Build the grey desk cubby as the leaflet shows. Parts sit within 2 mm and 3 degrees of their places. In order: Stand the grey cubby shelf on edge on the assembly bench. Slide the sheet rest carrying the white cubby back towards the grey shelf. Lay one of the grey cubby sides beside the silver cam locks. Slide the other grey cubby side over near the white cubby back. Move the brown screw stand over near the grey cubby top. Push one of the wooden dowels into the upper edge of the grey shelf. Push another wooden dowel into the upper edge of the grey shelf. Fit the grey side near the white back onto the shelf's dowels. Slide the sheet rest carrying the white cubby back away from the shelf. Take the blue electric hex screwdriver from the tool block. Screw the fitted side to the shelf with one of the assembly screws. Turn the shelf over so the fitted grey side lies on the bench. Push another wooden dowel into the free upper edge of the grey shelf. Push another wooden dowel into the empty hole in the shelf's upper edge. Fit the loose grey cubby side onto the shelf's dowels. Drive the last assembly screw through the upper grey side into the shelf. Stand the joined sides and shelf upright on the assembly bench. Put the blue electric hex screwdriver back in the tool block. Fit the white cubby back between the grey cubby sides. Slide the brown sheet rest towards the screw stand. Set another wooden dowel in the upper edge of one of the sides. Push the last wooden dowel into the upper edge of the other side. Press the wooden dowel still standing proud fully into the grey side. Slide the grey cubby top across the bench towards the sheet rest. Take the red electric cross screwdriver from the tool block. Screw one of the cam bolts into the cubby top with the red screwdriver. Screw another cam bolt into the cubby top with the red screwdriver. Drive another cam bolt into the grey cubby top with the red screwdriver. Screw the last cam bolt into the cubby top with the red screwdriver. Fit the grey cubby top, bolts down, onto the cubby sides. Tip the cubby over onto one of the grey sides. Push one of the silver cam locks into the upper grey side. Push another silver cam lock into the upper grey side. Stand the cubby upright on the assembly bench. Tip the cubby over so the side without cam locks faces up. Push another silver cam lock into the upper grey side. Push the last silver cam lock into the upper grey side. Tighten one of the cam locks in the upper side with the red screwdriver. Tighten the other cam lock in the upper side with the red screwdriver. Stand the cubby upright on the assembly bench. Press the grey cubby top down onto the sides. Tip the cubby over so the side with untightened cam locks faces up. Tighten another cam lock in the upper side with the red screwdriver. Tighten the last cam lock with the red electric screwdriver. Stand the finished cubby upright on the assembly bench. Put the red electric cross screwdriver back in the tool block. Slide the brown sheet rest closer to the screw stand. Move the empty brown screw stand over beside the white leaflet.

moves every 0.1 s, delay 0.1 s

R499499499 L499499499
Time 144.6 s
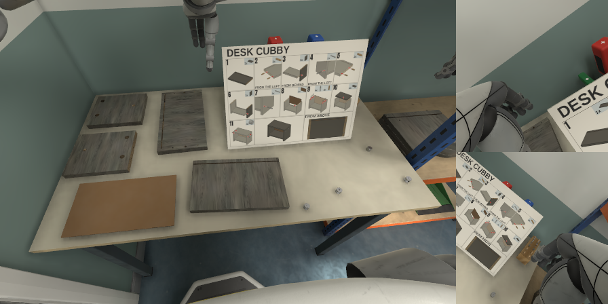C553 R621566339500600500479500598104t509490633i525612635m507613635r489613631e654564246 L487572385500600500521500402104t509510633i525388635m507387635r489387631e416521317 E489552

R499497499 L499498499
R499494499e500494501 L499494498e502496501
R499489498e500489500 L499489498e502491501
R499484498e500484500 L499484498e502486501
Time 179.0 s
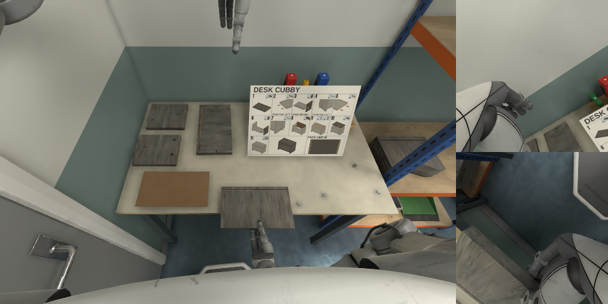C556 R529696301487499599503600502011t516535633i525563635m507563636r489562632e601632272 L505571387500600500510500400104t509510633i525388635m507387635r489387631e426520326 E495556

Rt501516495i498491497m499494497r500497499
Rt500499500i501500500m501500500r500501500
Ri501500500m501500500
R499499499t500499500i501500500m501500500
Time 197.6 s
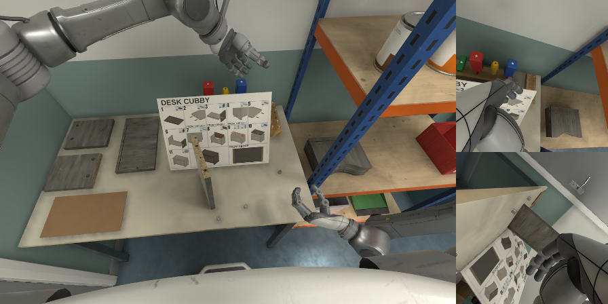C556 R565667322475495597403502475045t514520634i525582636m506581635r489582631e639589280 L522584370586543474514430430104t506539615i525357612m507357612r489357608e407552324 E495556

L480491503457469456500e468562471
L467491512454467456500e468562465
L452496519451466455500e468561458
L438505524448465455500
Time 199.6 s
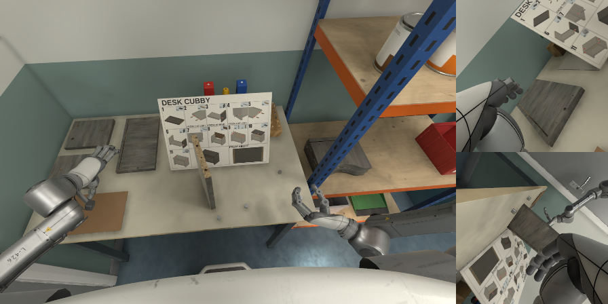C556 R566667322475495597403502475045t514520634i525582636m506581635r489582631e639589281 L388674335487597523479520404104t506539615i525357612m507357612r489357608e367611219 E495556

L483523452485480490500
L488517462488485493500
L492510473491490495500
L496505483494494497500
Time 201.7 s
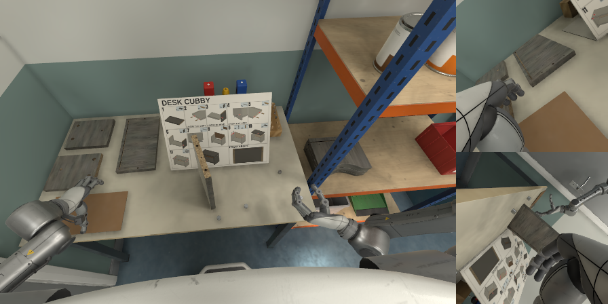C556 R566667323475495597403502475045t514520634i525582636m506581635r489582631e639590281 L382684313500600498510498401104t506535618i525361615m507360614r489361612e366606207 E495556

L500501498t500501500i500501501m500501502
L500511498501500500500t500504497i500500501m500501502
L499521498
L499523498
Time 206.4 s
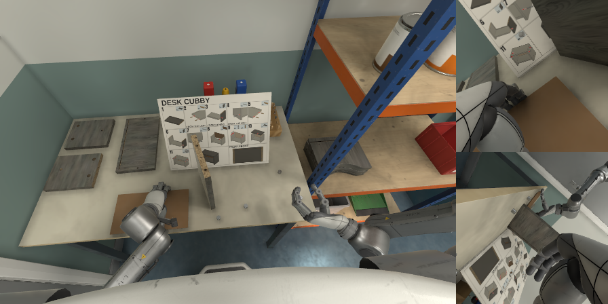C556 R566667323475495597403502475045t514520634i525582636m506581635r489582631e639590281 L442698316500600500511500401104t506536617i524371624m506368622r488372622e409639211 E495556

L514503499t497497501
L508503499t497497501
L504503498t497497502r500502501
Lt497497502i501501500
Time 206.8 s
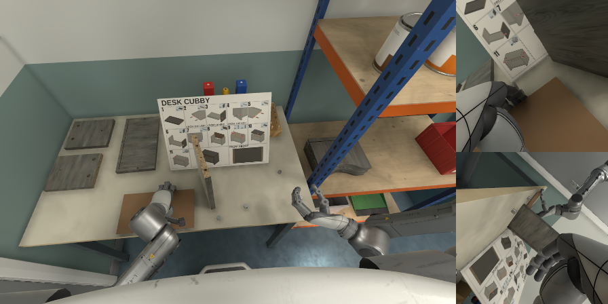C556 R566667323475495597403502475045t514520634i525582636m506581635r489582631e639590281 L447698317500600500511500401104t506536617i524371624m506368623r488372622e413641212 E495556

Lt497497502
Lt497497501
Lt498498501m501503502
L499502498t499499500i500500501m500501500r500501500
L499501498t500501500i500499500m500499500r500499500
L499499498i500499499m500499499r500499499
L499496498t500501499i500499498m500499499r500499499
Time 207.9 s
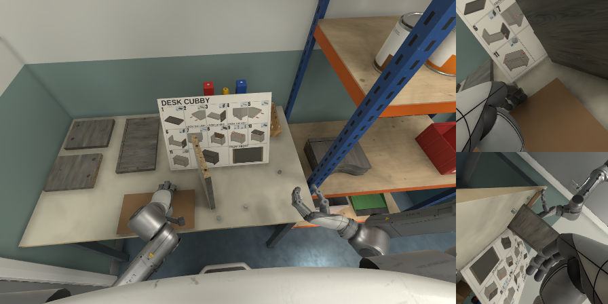C556 R566667323475495597403502475045t514520634i525582636m506581635r489582631e639589281 L447697316500600499510499401104t506538616i525369622m506366620r488370620e412641212 E495556

Lt500499501
Lt500498501m500499499
hold
hold
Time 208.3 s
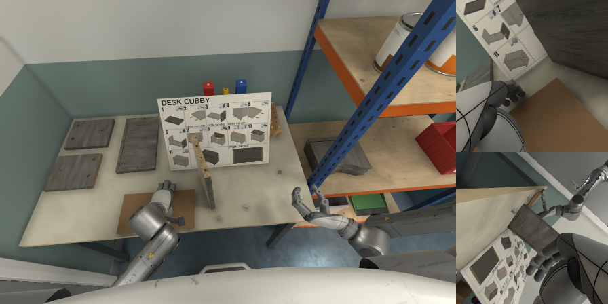C556 R566667323475495597403502475045t514520634i525582636m506581635r489582631e639589281 L447697316500600499510499401104t506537616i525363617m506363617r488362614e412641212 E495556

L499500499
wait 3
L499485499t500503498i500496496m500496496r501496496e495499502
L497471500501500500500i500495495m500495495r501495495e491498503
L486467506e485496507
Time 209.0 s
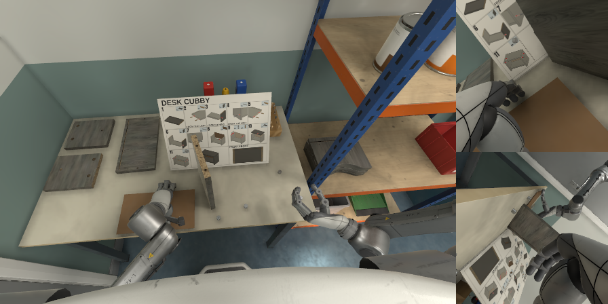C556 R566667322475495597403502475045t514520634i525582636m506581635r489582631e639589281 L447695316500600499510499401104t506537616i525362616m506362616r488361613e412641212 E495556

L472475511e478493510
L460485516e471490513
L452493519e467488513
L449497520e467486513
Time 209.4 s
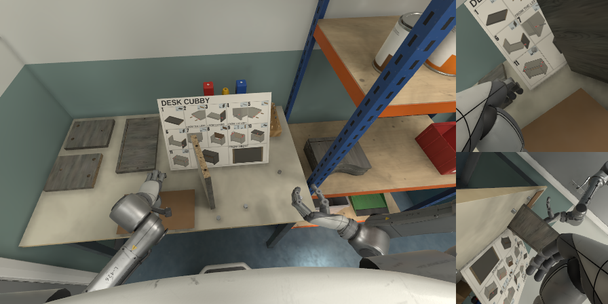C556 R565667323475495597403502475045t514520634i525582636m506581635r489582631e639590281 L437685320500600499510499401104t506539615i525358612m506358612r489357609e403638215 E495556

L449498519e468484513
L450498518e470483513
L449498519e471483513
L450497519e473483514
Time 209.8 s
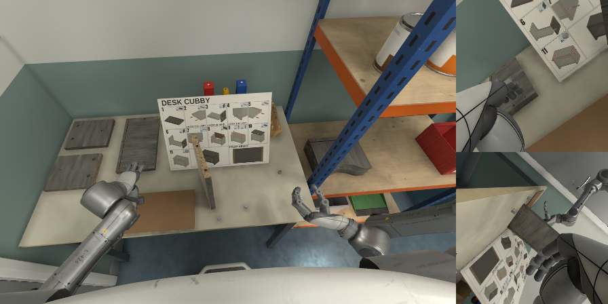C556 R566667322475495597403502475045t514520634i525582636m506581635r489582631e639589281 L417684328500600499510499401104t506539615i525358612m506357612r489357609e390632220 E495556

L450497519e474482515
L450497519
L450498519
L450498519
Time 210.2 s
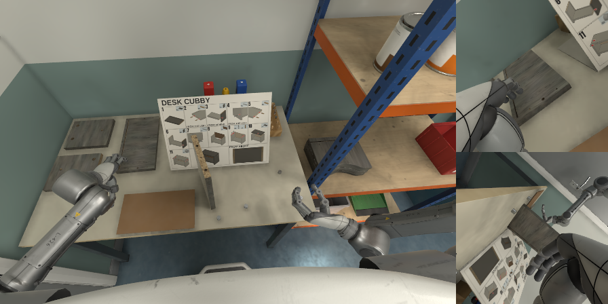C556 R566667322475495597403502475045t514520634i525582636m506581635r489582631e639589281 L396683336500600499510499401104t506539615i525358612m506357612r489357609e379624226 E495556

L450497519500500500500
L450497518
L450497519
L452498519
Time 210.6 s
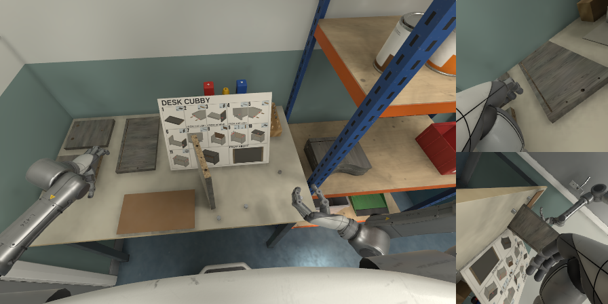C556 R566667322475495597403502475045t514520634i525582636m506581635r489582631e639589281 L375683344501600498510498400104t506539615i525358612m506357612r489357609e370616234 E495556

L454497518500500501500
L459497515
L465497513
L473498510
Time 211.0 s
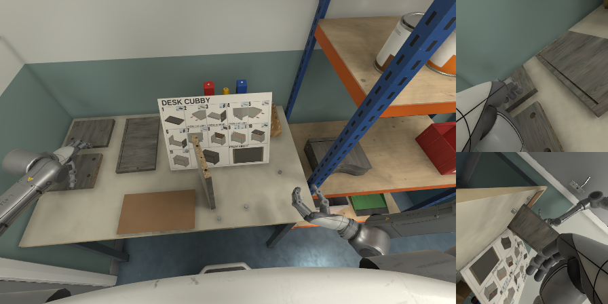C556 R566667322475495597403502475045t514520634i525582636m506581635r489582631e640589281 L357682352500600498510498400104t506539615i525358612m506357612r489357609e365608243 E495556

L480498507
L489499503
hold
hold
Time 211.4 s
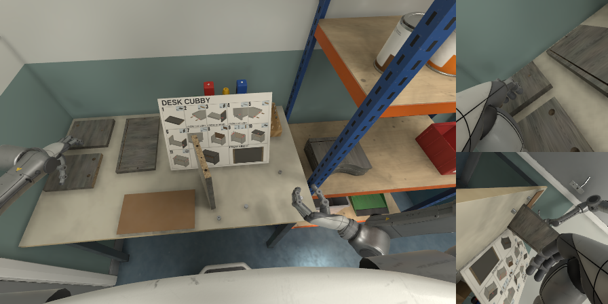C556 R566667322475495597403502475045t514520634i525582636m506581635r489582631e640589281 L348682355500600498510498400104t506539615i525358612m506357612r489357609e364605248 E495556

hold
hold
L501499499
L502499499
hold
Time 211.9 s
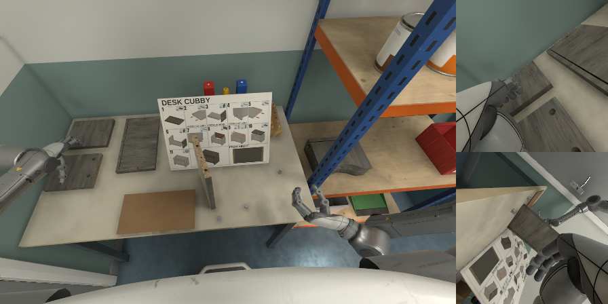C556 R566667322475495597403502475045t514520634i525582636m506581635r489582631e640589281 L347682355500600498510498400104t506539615i525358612m506357612r489357609e364605248 E495556

hold
hold
L499510498
L498521498
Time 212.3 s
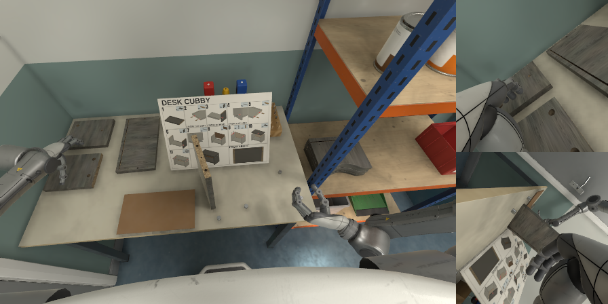C556 R566667322475495597403502475045t514520634i525582636m506581635r489582631e640589281 L348682355500600498510498400104t506539615i525358612m506357612r489357609e364605248 E495556

L498525498
L499520499500500500500
L499515499
L500512499
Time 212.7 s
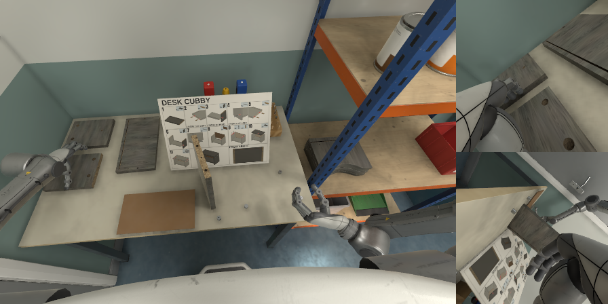C556 R566667322475495597403502475045t514520634i525582636m506581635r489582631e640589281 L347692355500600498510498400104t506539615i525358612m506357612r489357609e367609251 E495556

L500511499
L501511499
hold
L500501499
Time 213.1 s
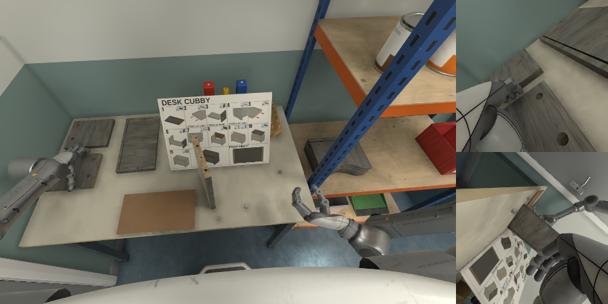C556 R566667322475495597403502475045t514520634i525582636m506581635r489582631e640589281 L347697355500600498510498401104t506539615i525358612m506357612r489357609e369611253 E495556

hold
L500499499
Li500502502m500502502r500502502
Lt500496503i500505505m500505505r500505505
Lt501492506i500508508m500508508r500509508
Lt501491509i500508507m500510509r500505505
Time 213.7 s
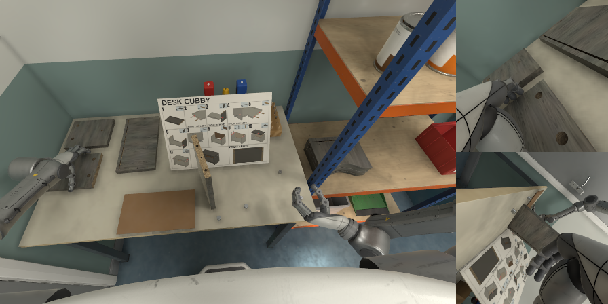C556 R566667322475495597403502475045t514520634i525582636m506581635r489582631e640589281 L347697355500600498510498401104t506539615i525360614m506359614r489359611e370611253 E495556

Lt500499502i500501500m501500500r500505505
Lt499496502i500502500m500500498r500501500
Lt499496501r500502501
Lt500490505i500506505m500505503
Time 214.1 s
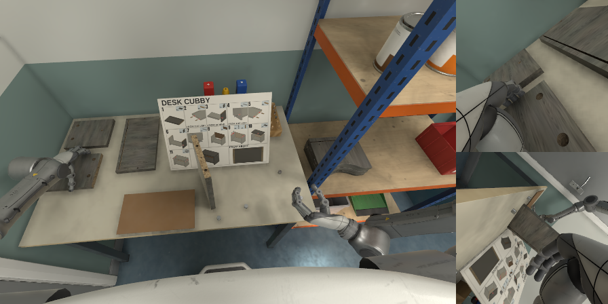C556 R566667322475495597403502475045t514520634i525582636m506581635r489582631e639589281 L347696355500600498510498401104t506537617i525363617m507363618r489364616e369611253 E495556

Lt500490506r499500500
Lt500491506
Lt500492505r500501500
Lt499492505
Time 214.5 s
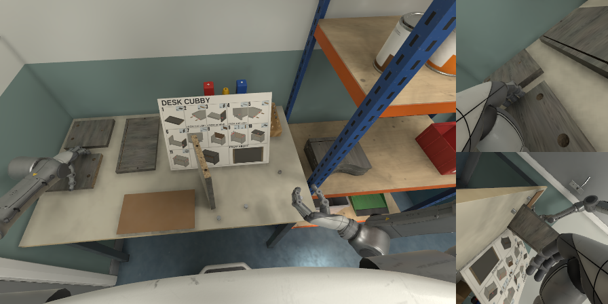C556 R566667322475495597403502475045t514520634i525582636m506581635r489582631e639589281 L347696355500600498510498401104t506535617i525364619m507364619r489364615e369611253 E495556

L500503499t499492505
L501504497t499492505i499504502
L508504487500495499500t499492505
L516504475500490499500t499492505
L521504467500488500500t499493505
L523504465501487500500t499493505
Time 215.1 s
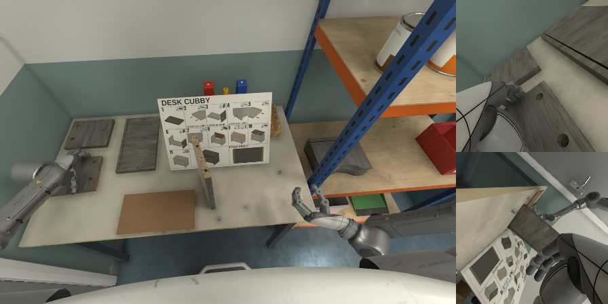C556 R566667322475495597403502475045t514520634i525582636m506581635r489582631e639589280 L351696349501600497518497402104t506535617i525364619m507364619r489364615e370613247 E495556

L522504466501485500500t499493505r500502501
L520504468500484500500t499493505
L515503474500483500500t499492505
L510503480501482500500t499492504i500504502
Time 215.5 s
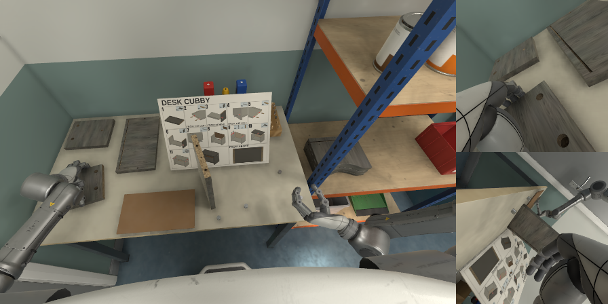C556 R566667322475495597403502475045t514520634i525582636m506581635r489582631e639589281 L359696338501600497538497407104t506535617i525364619m507364619r489364615e377623232 E495556

L505503485501482500500t499493504
L503503488500482500500t499493505i500503502r499502502
L502504489500481500500t499493505
L502504489501481500500t499493505
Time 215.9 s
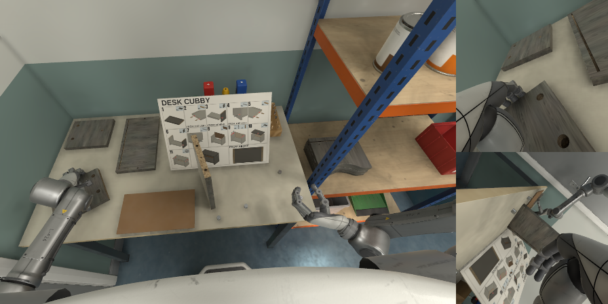C556 R566667322475495597403502475045t514520634i525582636m506581635r489582631e639589281 L361696333502600498559497419104t506535617i526364619m507364619r489364615e386630227 E495556

L502503489500481500500t499493505r500503502
L502503489500481500500t499492505r500504502e521512502
L502503490500481501500t499492505e521511503
L502503490500481501500t499492505e521511504
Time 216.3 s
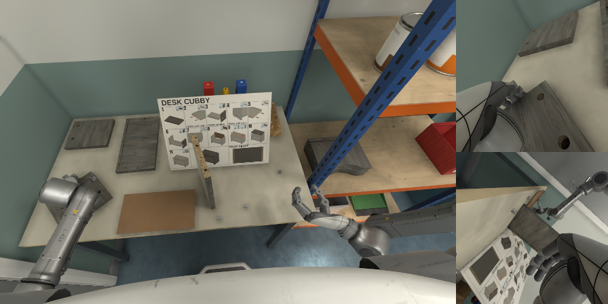C556 R566667322475495597403502475045t514520634i525582636m506581635r489582631e639589281 L361696329503600498578497437104t506536617i526365619m507365619r489365616e394635227 E495556

L502503490500481500500t499492505m499502501r500503502e522511506
L502503490500480500500t500492505e521510506
L502503489500480501500t500492505
L502503489500481501500
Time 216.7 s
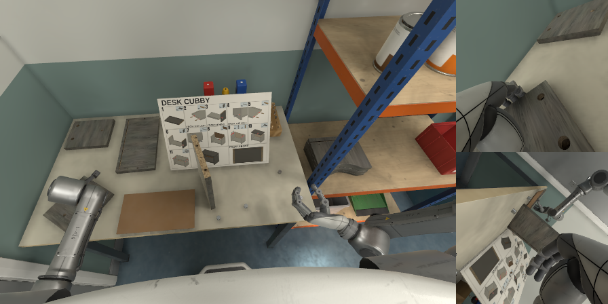C556 R566667322475495597403502475045t514520634i525582636m506581635r489582631e639589281 L362696325503600499591497459104t506535617i526365619m507365620r489365616e402639229 E495556

L502503489500481501500
L502503489500481501500
L502503486500481501500
L502503484500481501500
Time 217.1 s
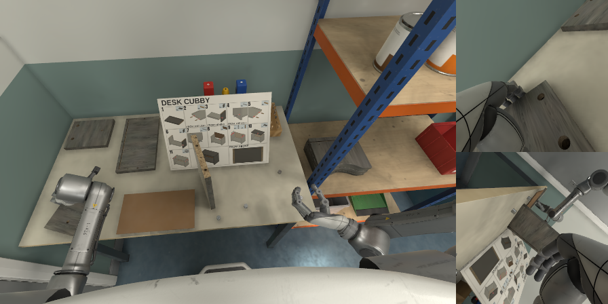C556 R566667322475495597403502475045t514520634i525582636m506581635r489582631e639589281 L363696322503600500598497483104t506535617i526365619m507365620r489365616e409642231 E495556

L502503481500480501500
L502503479500481501500
L503503478500481501500e513503500
L503503479499482501500
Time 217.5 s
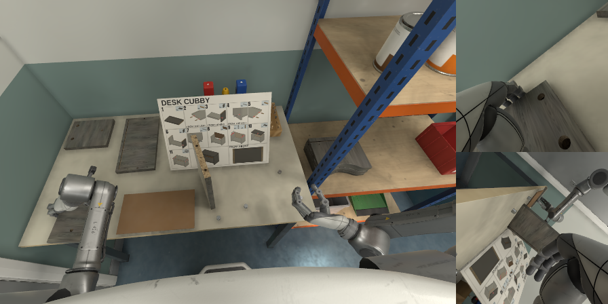C556 R566667322475495597403502475045t514520634i525582636m506581635r489582631e639589281 L364696315503600501600497509104t506535617i526365619m507365620r489365616e416644233 E495556

L502503482499485501500
L501503485499488501500
L501503487500490501500e505501500
L501503488500491501500e500500498
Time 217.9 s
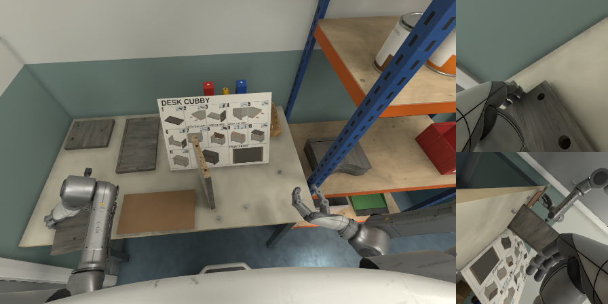C556 R566667322475495597403502475045t514520634i525582636m506581635r489582631e639589281 L365696309503600501596497528104t506535617i526365619m507365620r489365616e420645233 E495556

L501503489499492501500t500492506m500502501r499504502e497500498
L501503489499492500500e498500499
L501503490499492500500e501500500
L500503491500493501500t501491506i499502501r499503502
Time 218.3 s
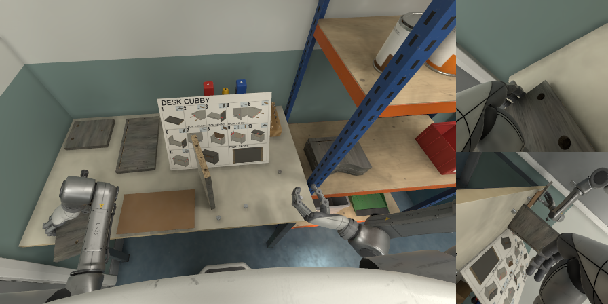C556 R566667322475495597403502475045t514520634i525582636m506581635r489582631e639589281 L366696305503600501592496539104t506536617i526365619m507365620r489365616e419645232 E495556

L500503494500496501500
L500503496
hold
hold
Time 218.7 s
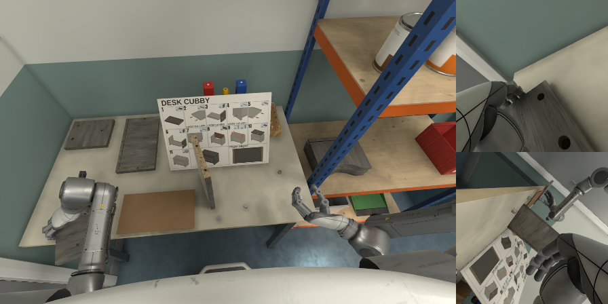C556 R566667322475495597403502475045t514520634i525582636m506581635r489582631e639590281 L366696304503600502590497543104t506536617i525365619m507365620r488365616e420645232 E495556

L499502498t501493505m500501500
L499501499t500498501i500501500r500501501
L499498499t500501500i500499500m500499500r500499500
L500496499t500501499i500499499m500499499r500499499
L500496499t500502499i500499499m500499499r500499498
Lt500502498i500498498m500498498r500498498
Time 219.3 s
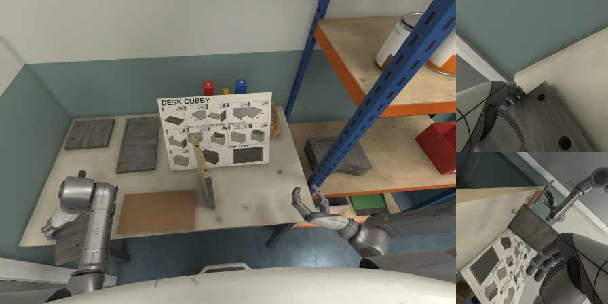C556 R566667322475495597403502475045t514520634i525582636m506581635r489582631e639589281 L366696303503600501590497543104t506536617i525364619m507364619r488364616e420645232 E495556

Lt500503498i500495496m500496496r500495496
L499500499i500494494m500494494r500493493
hold
hold
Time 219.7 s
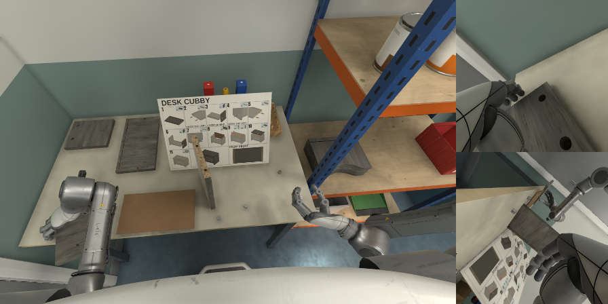C556 R566667322475495597403502475045t514520634i525582636m506581635r489582631e639589281 L366695303502600501590497543104t506539615i525360615m507360615r488359612e420645232 E495556

L499500499
L498500499
hold
hold
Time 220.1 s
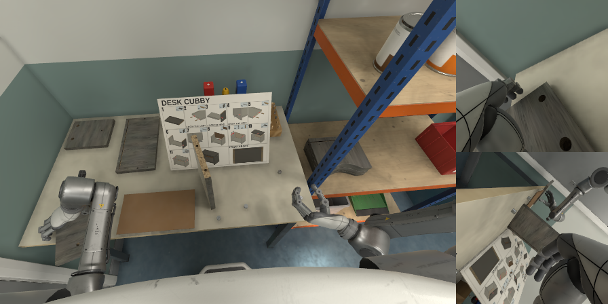C556 R566667322475495597403502475045t514520634i525582636m506581635r489582631e639589281 L366695303502600501590497543104t506539615i525358612m507357612r488356608e420645232 E495556

hold
L500487499
L500475499
L501470500
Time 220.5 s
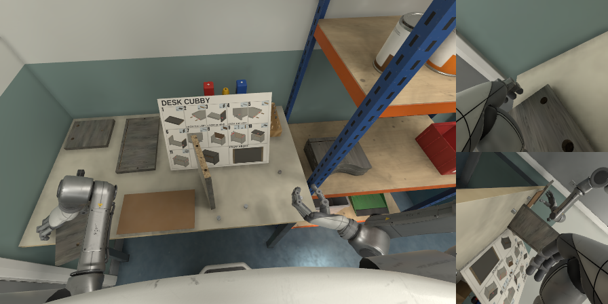C556 R566667322475495597403502475045t514520634i525582636m506581635r489582631e639589281 L366692303502600501590497543104t506539615i525358612m507357612r488356608e420645232 E495556

L501473500500500499500
L500483500
L499494499
Le496499499
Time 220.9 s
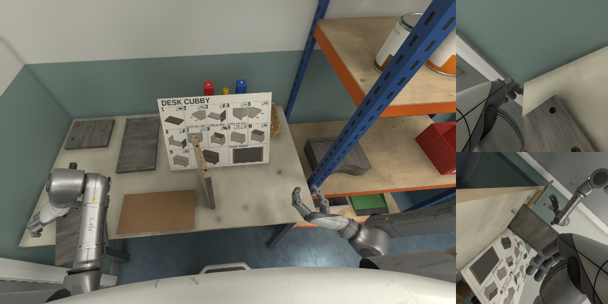C556 R566667322475495597403502475045t514520634i525582636m506581635r489582631e639589281 L366683304503600502590497543104t506539615i525358612m507357612r488356608e420645233 E495556

hold
hold
hold
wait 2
L501499500
